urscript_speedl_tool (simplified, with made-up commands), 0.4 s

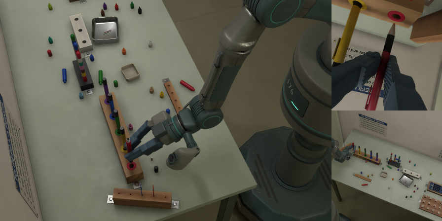R -109 1089 574, -85 44 -30, 34 0 -94, 12. Base. Camera 1217, -1 83 55, 100 1 0

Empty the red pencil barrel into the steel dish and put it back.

speedl(in_tool([0.046, -0.002, 0.024, 0.00, 0.02, 0.01]), a=5)
rq_move(255)
set_base([0.000, 0.000, 0.000])
